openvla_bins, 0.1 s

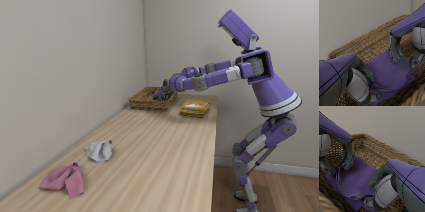R 32 -56 1772, -5 100 7, -100 -5 2, 25, tips 15 27 124, 21 67 125, 4 67 125, -12 67 122. L 4 -23 1674, 9 85 52, 87 19 -46, 24, tips 15 -27 124, 21 -66 125, 4 -67 125, -12 -67 122. Base. Camera 1333, -3 -95 -30

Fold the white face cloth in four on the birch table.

128 122 126 129 128 126 65 128 128 128 128 128 128 128 128 128 128 128 128 128 122 126 127 130 128 65 128 128 128 128 128 128 128 128 128 128 128 128 128 128 128
